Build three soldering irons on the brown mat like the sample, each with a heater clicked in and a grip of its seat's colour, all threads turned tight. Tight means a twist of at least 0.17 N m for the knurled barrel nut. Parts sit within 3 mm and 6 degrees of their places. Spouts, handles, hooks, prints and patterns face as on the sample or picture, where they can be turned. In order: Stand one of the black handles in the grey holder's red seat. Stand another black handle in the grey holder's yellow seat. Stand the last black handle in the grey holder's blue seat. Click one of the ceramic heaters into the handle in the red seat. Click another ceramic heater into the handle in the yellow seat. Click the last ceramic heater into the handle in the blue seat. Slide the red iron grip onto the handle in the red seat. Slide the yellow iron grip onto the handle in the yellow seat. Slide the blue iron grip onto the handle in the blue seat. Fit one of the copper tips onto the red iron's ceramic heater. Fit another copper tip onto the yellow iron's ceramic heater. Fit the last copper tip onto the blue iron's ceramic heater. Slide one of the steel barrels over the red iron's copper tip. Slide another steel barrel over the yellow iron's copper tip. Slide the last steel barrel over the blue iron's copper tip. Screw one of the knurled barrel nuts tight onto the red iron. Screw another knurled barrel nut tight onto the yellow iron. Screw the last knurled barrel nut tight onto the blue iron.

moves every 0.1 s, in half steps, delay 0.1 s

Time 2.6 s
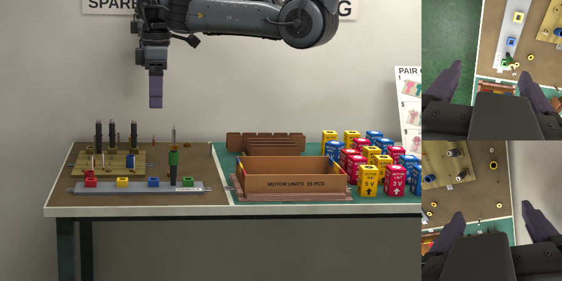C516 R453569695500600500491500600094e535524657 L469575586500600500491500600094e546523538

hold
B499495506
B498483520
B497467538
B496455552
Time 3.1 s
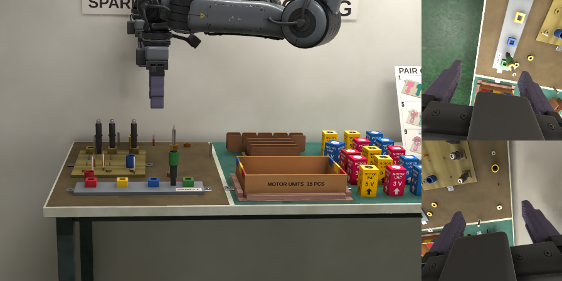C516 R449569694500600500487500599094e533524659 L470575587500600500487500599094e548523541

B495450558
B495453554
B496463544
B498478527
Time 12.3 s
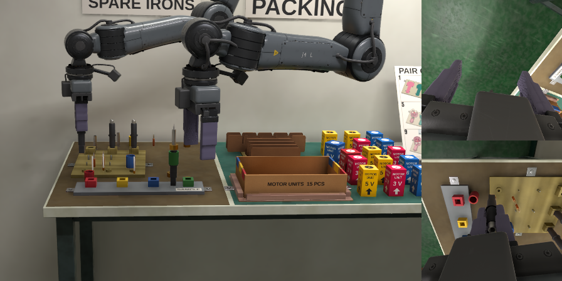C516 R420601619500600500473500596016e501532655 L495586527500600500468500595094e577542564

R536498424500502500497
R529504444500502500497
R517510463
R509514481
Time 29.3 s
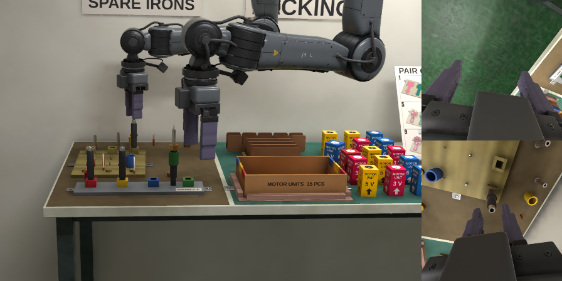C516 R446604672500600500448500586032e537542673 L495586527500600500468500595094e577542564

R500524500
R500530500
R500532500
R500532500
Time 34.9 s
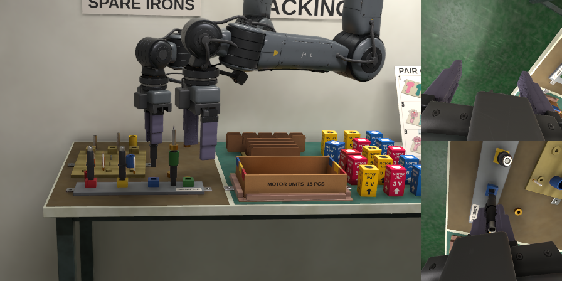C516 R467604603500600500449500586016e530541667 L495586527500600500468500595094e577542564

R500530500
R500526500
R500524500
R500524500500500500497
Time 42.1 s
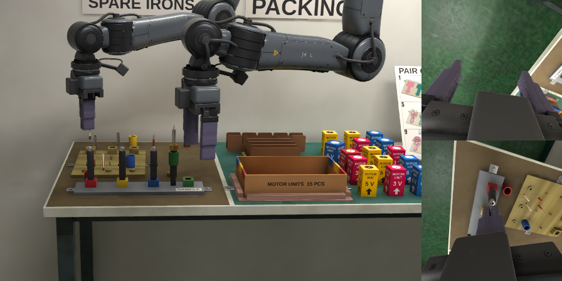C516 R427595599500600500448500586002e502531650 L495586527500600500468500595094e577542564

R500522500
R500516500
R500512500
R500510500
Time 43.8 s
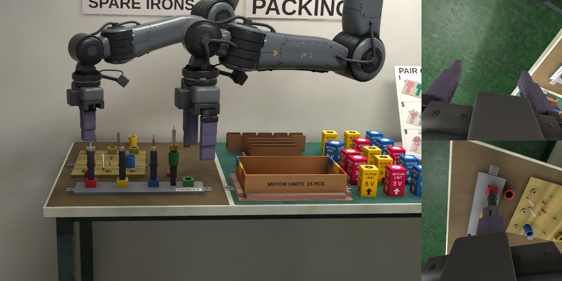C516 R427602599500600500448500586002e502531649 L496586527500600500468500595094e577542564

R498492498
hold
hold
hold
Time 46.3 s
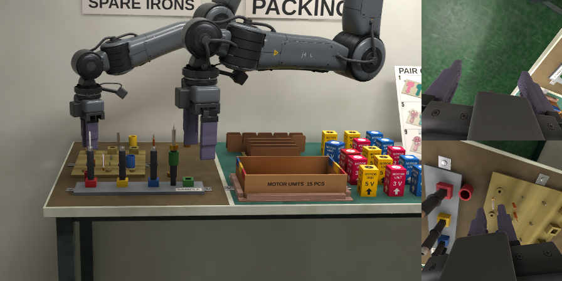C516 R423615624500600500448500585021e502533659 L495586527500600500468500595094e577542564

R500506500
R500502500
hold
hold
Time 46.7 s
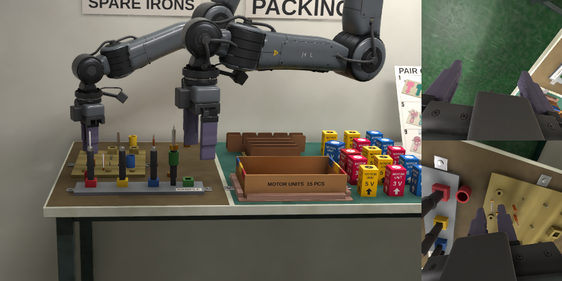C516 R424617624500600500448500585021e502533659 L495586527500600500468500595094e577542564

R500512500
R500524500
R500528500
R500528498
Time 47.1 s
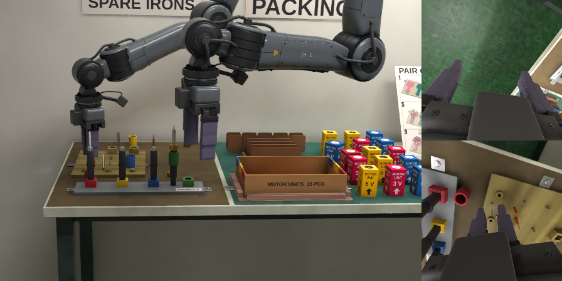C516 R423621624500600501448500585021e501533658 L495586527500600500468500595094e577542564

R500524500
R498516500
R500508500
hold
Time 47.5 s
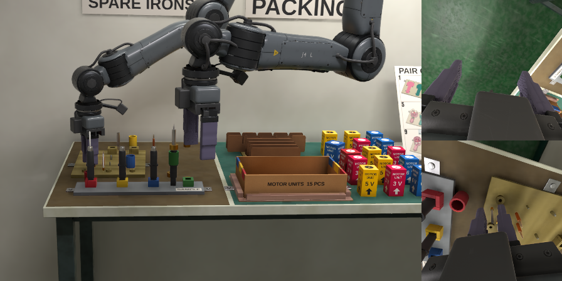C516 R423625624500600501448500585021e498531657 L495586527500600500468500595094e577542564

hold
R500500500500500500479
hold
hold
hold
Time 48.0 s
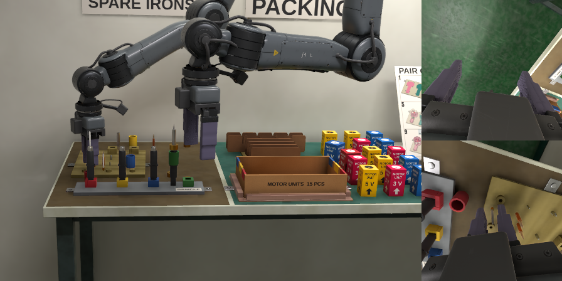C516 R423625624500600501448500585018e498531657 L495586527500600500468500595094e577542564

hold
hold
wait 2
R502478498
R505456493
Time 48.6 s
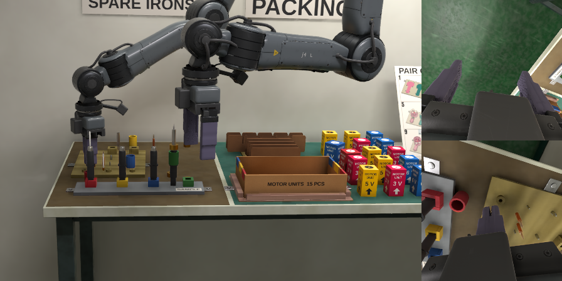C516 R423625624500600501448500585002e498531657 L495586527500600500468500595094e577542564

R521440479
R539430462
R552430449
R555434444
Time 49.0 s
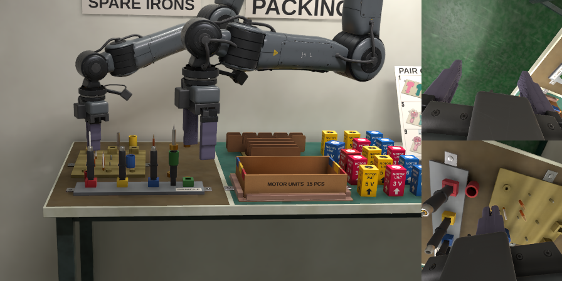C516 R428613620500600500448500585002e506535659 L495586527500600500468500595094e577542564

R555438444
R555442444
R548452451
R539466460
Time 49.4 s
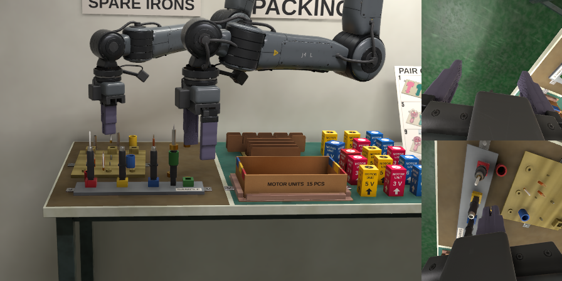C516 R438600609500600500448499585002e514538659 L495586527500600500468500595094e577542564

R525484474
R514498484
R507506493
R502506498
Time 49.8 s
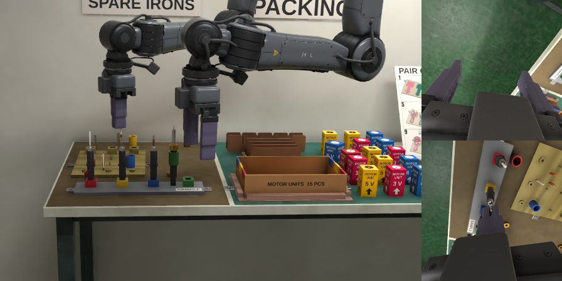C516 R446594601500600501448500585002e516538658 L495586527500600500468500595094e577542564

R500504500
hold
hold
R500512500
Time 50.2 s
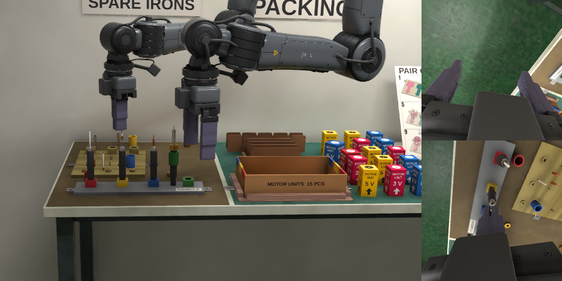C516 R446595601500600501448500585002e516538658 L495586527500600500468500595094e577542564

R500524500
R500522502
R500516502
R500512500
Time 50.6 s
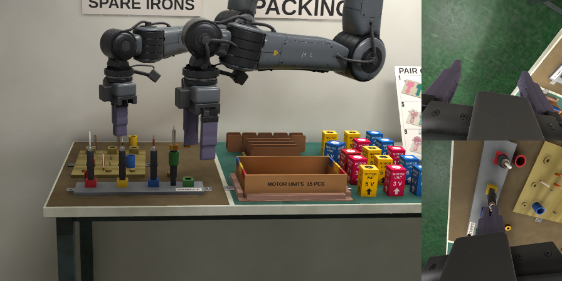C516 R446599601500600501448500585002e517538657 L496586527500600500468500595094e577542564

R500510500
hold
hold
hold
R502508500
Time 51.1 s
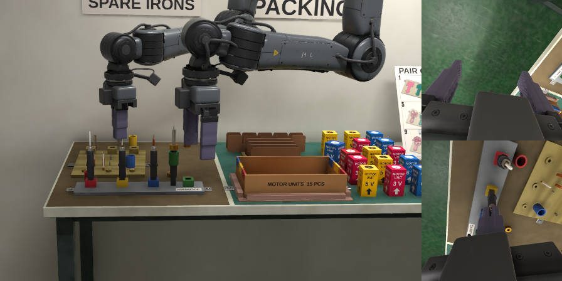C516 R446601601500600501448500585002e517538657 L495586527500600500468500595094e577542564

R504516501
R504520503
R507524507
hold
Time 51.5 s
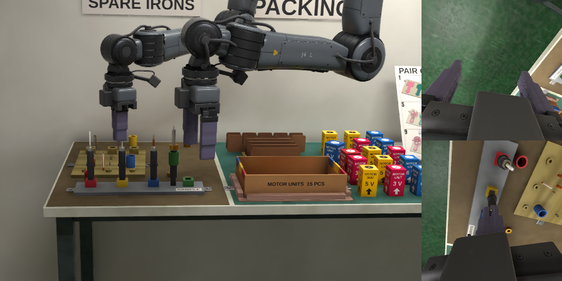C516 R446602601500600500448500585002e517538657 L495586527500600500468500595094e577541564

R511522507
R506510503
R502498500
R500492500
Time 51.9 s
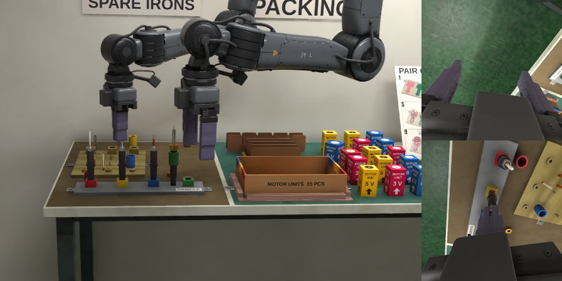C516 R447602601500600500448500585002e517538658 L495586527500600500468500595094e577542564

R498490500
R498492500
hold
hold
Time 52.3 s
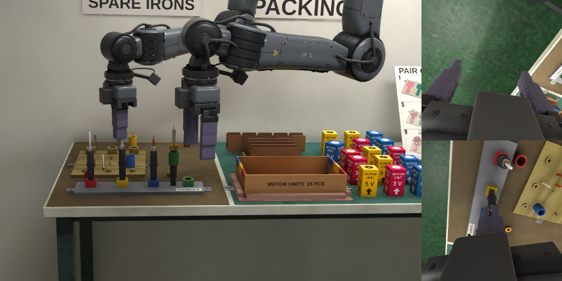C516 R446600601500600500448500585002e517538657 L495586527500600500468500595094e577542564

hold
R500506500
R500512500500500500519
R500510500
hold
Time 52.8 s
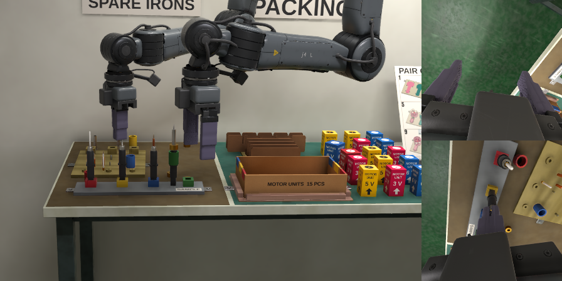C516 R447601601500600501448500585002e517538657 L495586527500600500468500595094e577542564

hold
hold
hold
R500496500
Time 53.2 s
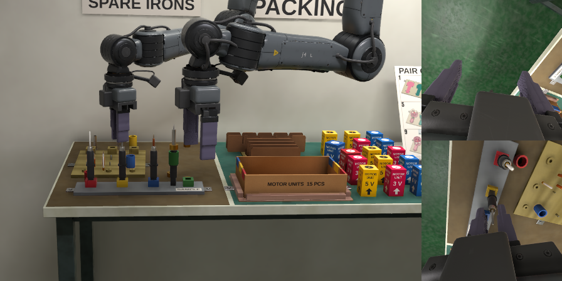C516 R446602601500600500448500585021e517538657 L495586527500600500468500595094e577542564

R500476500
R497458506
R477466537
R457486572
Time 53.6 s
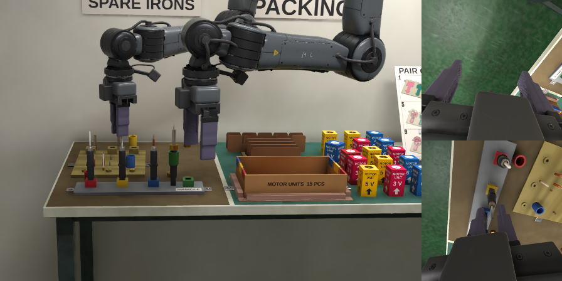C516 R446597601500600500448500585021e517538658 L496586527500600500468500595094e577542564

R448508590
R448528590
R452550579
R460566566
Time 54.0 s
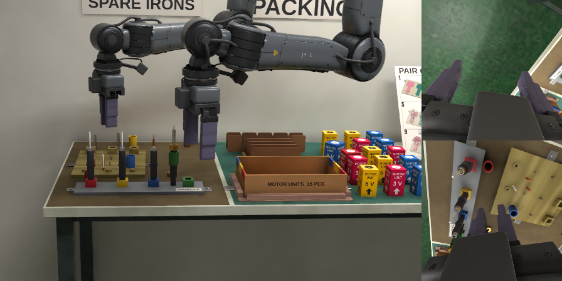C516 R437597617500600500448500585021e515538662 L495586528500600500468500595094e577542564

R476570544
R487564522
R495546507500502502500
R498528502
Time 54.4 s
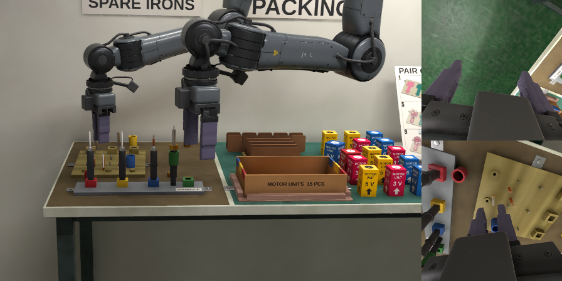C516 R430613629501600500448500585021e511537663 L495586527500600500468500595094e577542564

R500516500
R500508500
hold
R500500500
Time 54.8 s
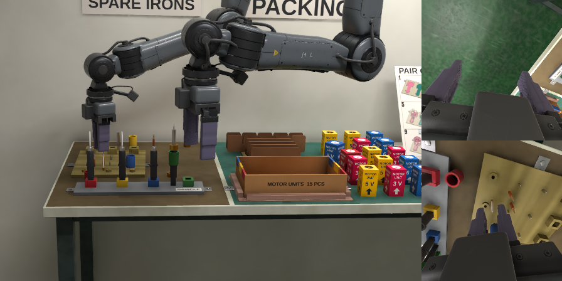C516 R430617630500600500449500586021e510537663 L495586527500600500468500595094e577542564

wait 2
R500512500e499498490
R500524500
R500530500
R500530502
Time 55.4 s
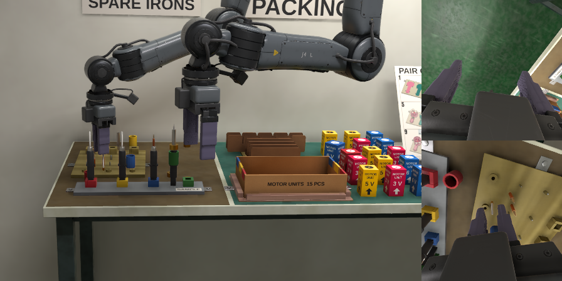C516 R430620630500600500448500586021e510537662 L495586527500600500468500595094e577542564

R500522500
R500514498
R500508498
hold
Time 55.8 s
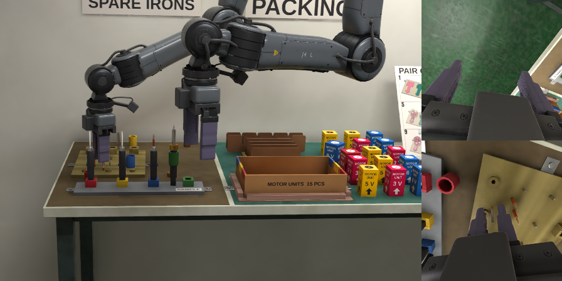C516 R430625630500600500449499586021e508536661 L496586527500600500468500595094e577542564

R500500500
R500500500500500500479
hold
hold
hold
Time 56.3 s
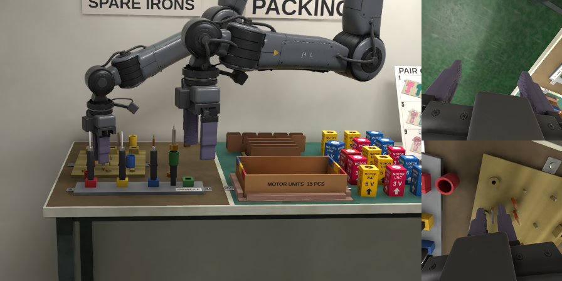C516 R430625630500600500449500586018e507536661 L495586527500600500468500595094e577542564

hold
hold
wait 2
R502478500500502500500
R507456495500504500500
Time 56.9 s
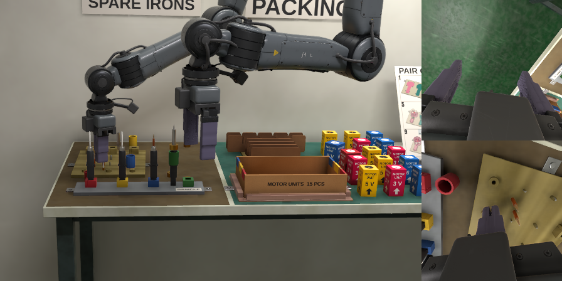C516 R430625630500600500449499586001e507536661 L495586527500600500468500595094e577542564

R528444480500512500500
R550440463500520500500
R562442453500524498500
R566446451500524498500
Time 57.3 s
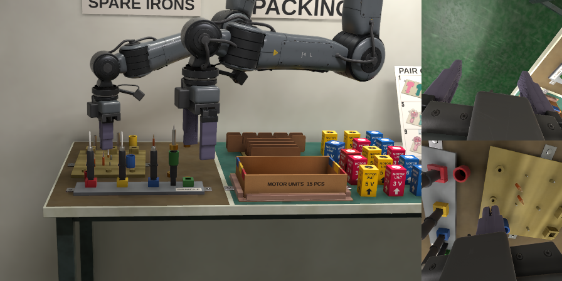C516 R434615627499600500455499589001e516539662 L495586528500600500468500595094e577542564

R568450450500522500500
R570452450500522500500
R570454448500524498500
R566456451500524498500
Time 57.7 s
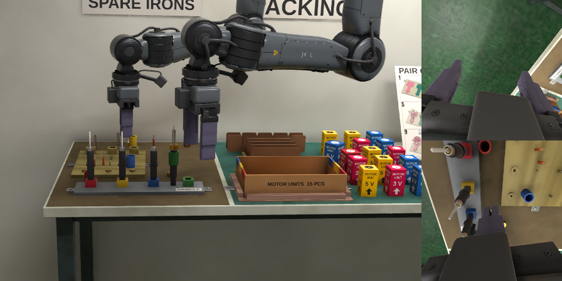C516 R450602615499600500473500596001e525541665 L496586527500600500468500595094e577542564

R557464458500520498500
R548476465500514500500
R531490476500510500500
R518500485
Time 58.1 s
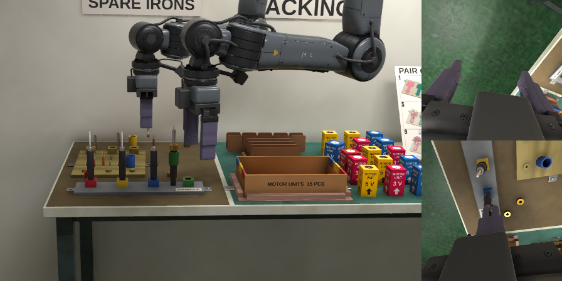C516 R463594605500600500488500599001e526541668 L496586527500600500468500595094e577542564

R507506493
R502506498
R500504500500502500500
hold
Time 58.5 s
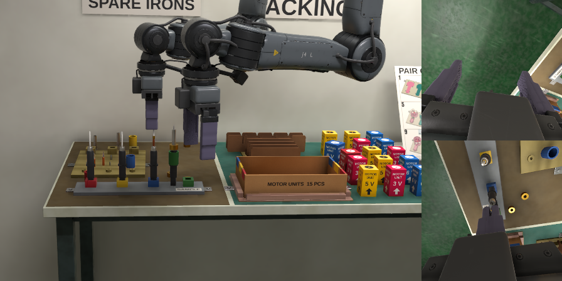C516 R466595603500600500490500600001e527541668 L495586527500600500468500595094e577542564

R498500500500500500500
hold
R500502500
R500512502
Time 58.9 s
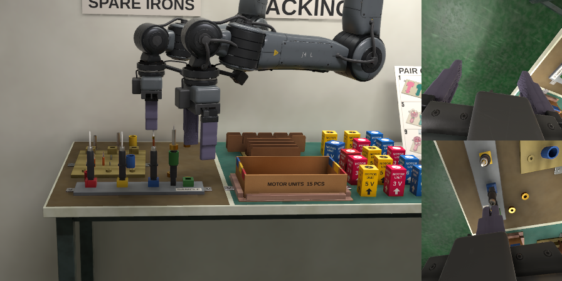C516 R465595603500600500491500600001e527541668 L496586527500600500468500595094e577542564

R500522502
R500522500
R502516500
R500512500
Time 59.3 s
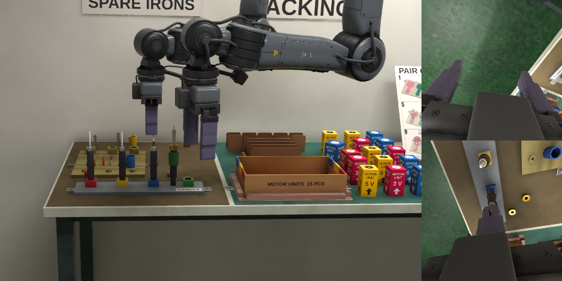C516 R465599603500600500491500600002e528541667 L496586527500600500468500595094e577542564

R500510500
hold
hold
R500500500
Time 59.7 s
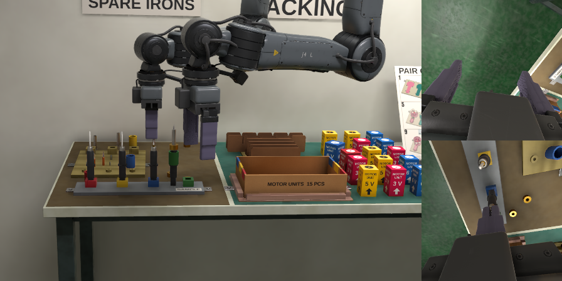C516 R466601603500600500491500600002e528541666 L495586527500600500468500595094e577542564

hold
R500502500
R502508502
R503516504
R505520505
R507524509
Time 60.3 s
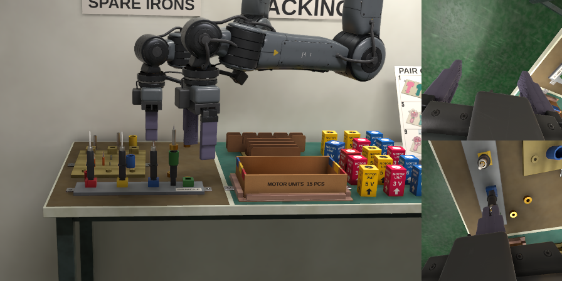C516 R465602603500600500491500600002e529541666 L495586527500600500468500595094e577541564

R509524509
R507522507
R504510503
R502498500
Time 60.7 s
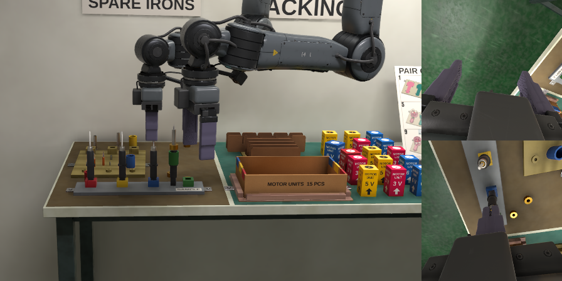C516 R466602603500600499491501600002e530541666 L495586527500600500468500595094e577541564

R500492500
R498490498
R498492498
hold
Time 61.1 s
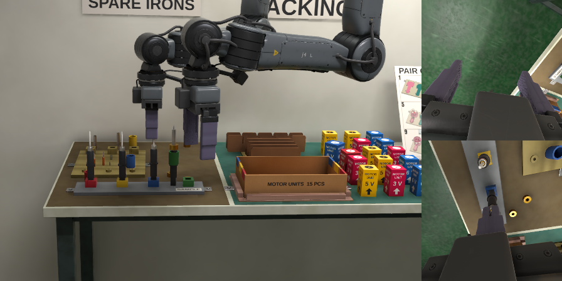C516 R466601603500600500491500600002e528541666 L495586527500600500468500595094e577542564

hold
hold
R500506500
R500512500500500500519
hold
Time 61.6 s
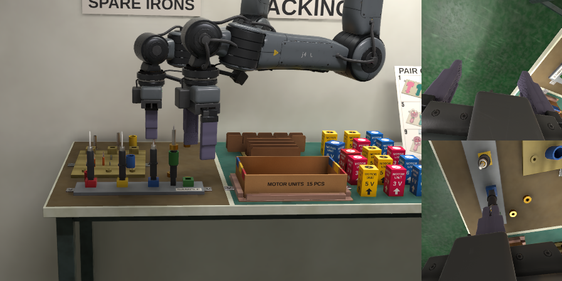C516 R465601603500600500491500600002e528541666 L495586527500600500468500595094e577542564

hold
R500502502
R500498502500500500519
R500478500
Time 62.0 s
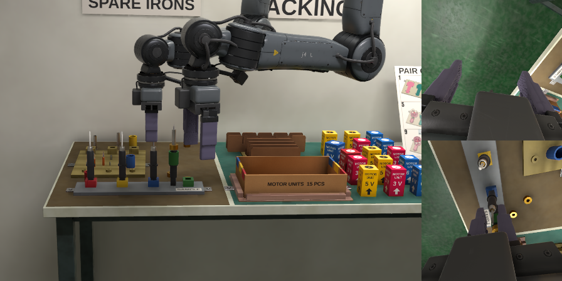C516 R466602603500600500491500600028e529541666 L495586527500600500468500595094e577542564

R498458502500496500500
R483458512499482504500
R471472524499468506500
R464492533499464506500
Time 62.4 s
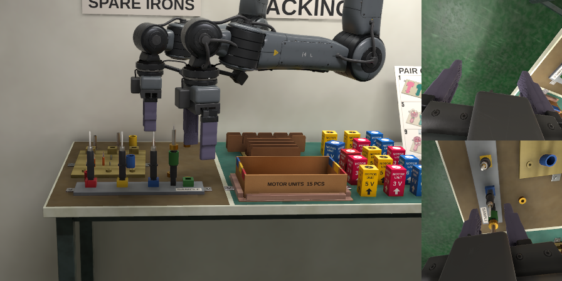C516 R463594605498600499481500598040e527541669 L495586527500600500468500595094e577541564

R460506536499464506500
R458514534497464506500
R454516532497466508500
R451518527497466508500
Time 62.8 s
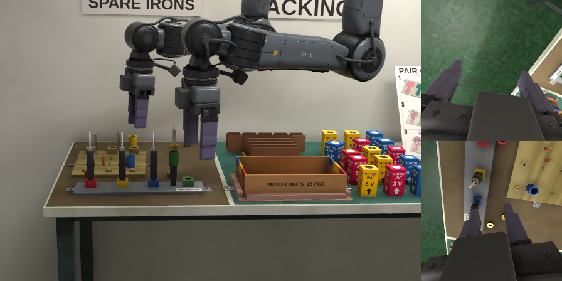C516 R454596613494600497455500589040e529541670 L495586527500600500468500595094e577542564

R450518519497464506500
R449516509495464505500
R448516501495466505500
R446516491495466507500
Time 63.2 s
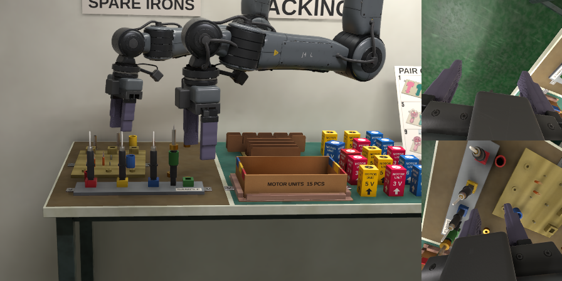C516 R443600616491599491433500574040e528541666 L496586527500600500468500595094e577542564

R446516485495466507500
R449518483495466505500
R453522482495466505500
R460532485493464505500
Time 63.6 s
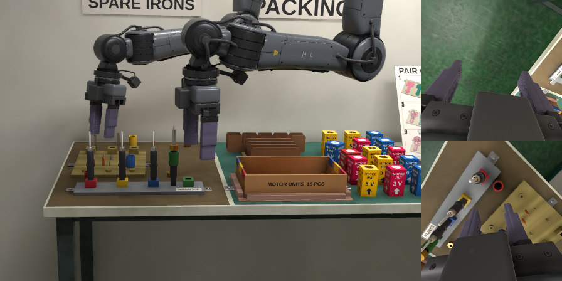C516 R432604613490598485416500554040e520539660 L495586527500600500468500595094e577542564

R470540486492464503500
R482548488492466503500
R489550493492468503500
R496546499494472501500
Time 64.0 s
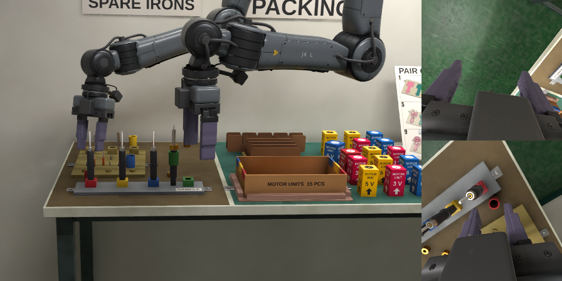C516 R426613610493597477404500529040e510536657 L495586527500600500468500595094e577542564

R498536498496476501500
R498524498496484503500
R500516500498492502500
R502512502500496500500
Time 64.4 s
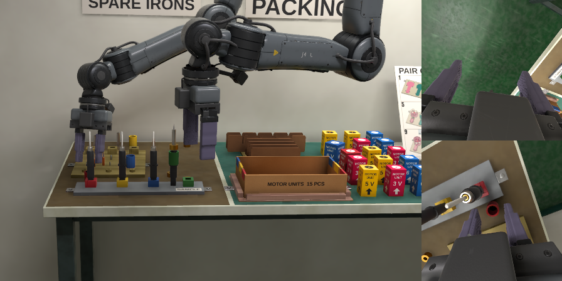C516 R425620610496596473401500514040e504534657 L495586527500600500468500595094e577542564

R500508500
hold
hold
hold
R498512500
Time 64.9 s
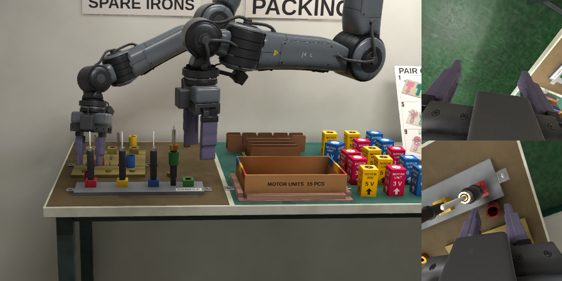C516 R425622610496596473401500513040e502533657 L495586527500600500468500595094e577542564

R498524500
R498528500
R500528502
R500522502
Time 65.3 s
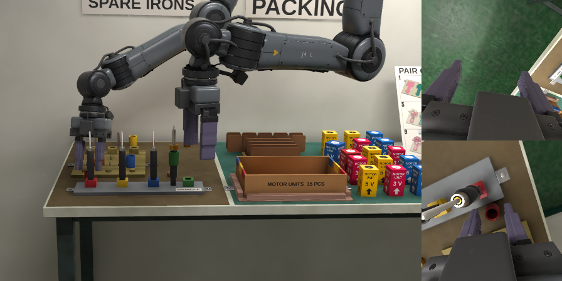C516 R425626610496596473401500513040e499532657 L495586527500600500468500595094e577542564

R500516500
hold
R500502500
hold
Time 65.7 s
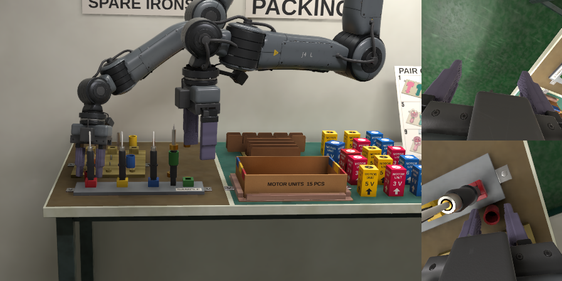C516 R425630610496596473401500513040e497530657 L495586527500600500468500595094e577542564

R500500500500500500460
hold
hold
hold
hold
